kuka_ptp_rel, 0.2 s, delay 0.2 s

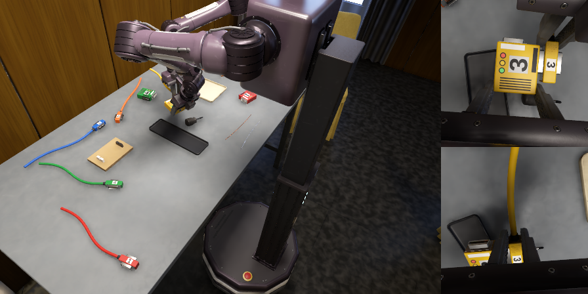R joints 73 15 -99 67 -72 -8 -21, 506 -56 107, -4 2 -100, -28 -96 -1, 18. L joints 85 13 -128 102 -42 -38 -23, 441 11 98, 44 -12 -89, -26 -97 0, 59. Torso joints 931. Base. Camera -207 816 930, 33 -61 -71, -85 -53 6

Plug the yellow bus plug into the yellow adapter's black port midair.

R: PTP_REL {A1 0.08, A2 -0.50, A3 -0.09, A4 -0.91, A5 -0.35, A6 0.47, A7 -0.42}
R: GRIP(33.1)
L: GRIP(49.4)
